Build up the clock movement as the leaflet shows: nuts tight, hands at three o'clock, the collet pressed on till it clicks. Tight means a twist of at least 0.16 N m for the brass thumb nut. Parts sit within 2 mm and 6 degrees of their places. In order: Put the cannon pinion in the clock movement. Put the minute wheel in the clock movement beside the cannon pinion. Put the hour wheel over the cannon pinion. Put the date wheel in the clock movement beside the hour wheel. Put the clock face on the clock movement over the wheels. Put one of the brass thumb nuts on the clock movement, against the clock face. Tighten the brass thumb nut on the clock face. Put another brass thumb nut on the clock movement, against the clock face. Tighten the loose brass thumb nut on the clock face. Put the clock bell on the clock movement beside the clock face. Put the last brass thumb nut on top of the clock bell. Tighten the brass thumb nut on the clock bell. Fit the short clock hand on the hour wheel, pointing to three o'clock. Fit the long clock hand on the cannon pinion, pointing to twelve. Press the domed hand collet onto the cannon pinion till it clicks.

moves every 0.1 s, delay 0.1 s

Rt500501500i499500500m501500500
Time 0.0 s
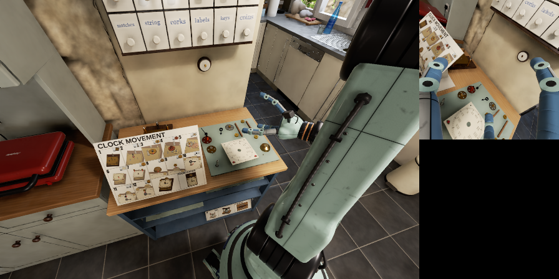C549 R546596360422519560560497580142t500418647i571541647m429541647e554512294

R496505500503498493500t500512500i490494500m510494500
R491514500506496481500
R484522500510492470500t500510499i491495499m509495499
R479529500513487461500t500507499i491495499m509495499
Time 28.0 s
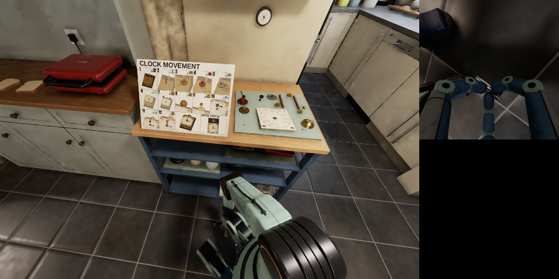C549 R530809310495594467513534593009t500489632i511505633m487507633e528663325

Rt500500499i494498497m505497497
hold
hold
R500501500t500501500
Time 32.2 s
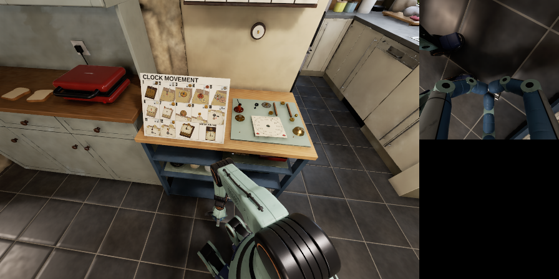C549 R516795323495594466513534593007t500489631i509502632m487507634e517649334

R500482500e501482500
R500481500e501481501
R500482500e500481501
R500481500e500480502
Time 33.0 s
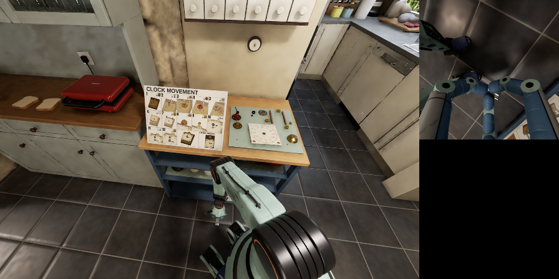C549 R515795324495594466513534593007t500489631i509502632m487507634e516648337

R499479501501500500500e500478504
R500481500e500480503
R501483499500500500500e502483502
R502488498e503488500
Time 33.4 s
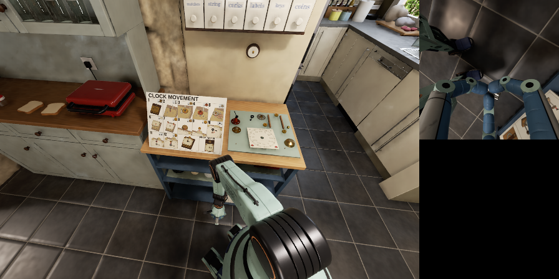C549 R515795325495594467513534593007t500489631i509502632m487507634e516649339

R502494498
R502499497
hold
R499498501500500500500
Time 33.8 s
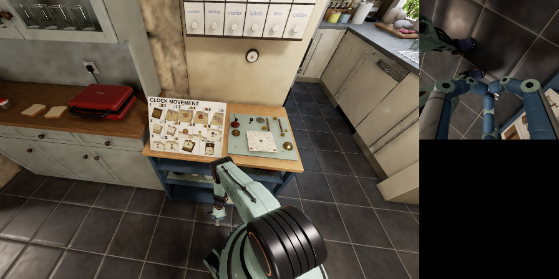C549 R516798323495594466513534593007t500489631i509502632m487507634e516652338

hold
hold
hold
R498489501500501500500
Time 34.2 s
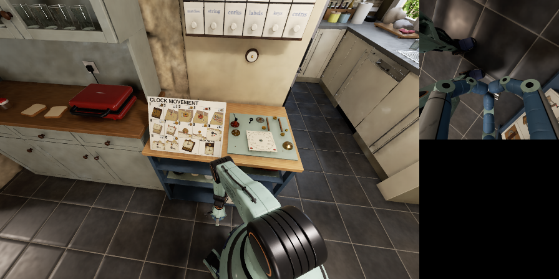C549 R515797324495594466513534593007t500489631i509502632m487507634e516652339

R495477501500503500500
R493467502500504500500
R492459501500505500500
R491455501500506500500
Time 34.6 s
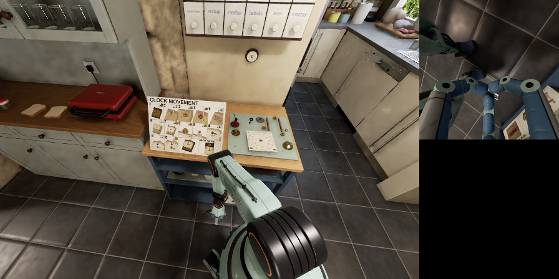C549 R513786324493594467517534593007t500489631i509502632m487507634e512638345

R490453501499506500500
R490451501499506500500
R491452501499506500500
R491451501499506500500
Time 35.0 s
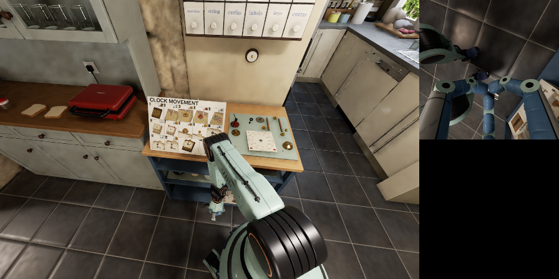C549 R509765325491594468525533591007t500489631i509502632m487507634e508617350

R492451501499506500500
R493452501499506500500
R493451501499506500500
R494451501499506500500
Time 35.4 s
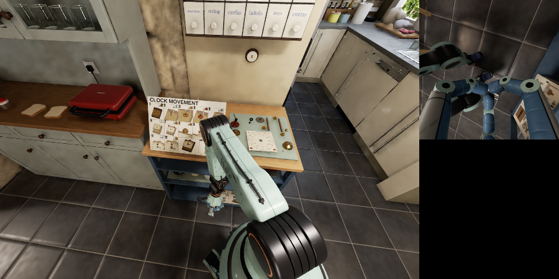C549 R505744326488594469534533588007t500489631i509502632m487507634e506595351

R495452502499507500500
R496452502499507500500
R497450502499506500500
R497452503499506500500
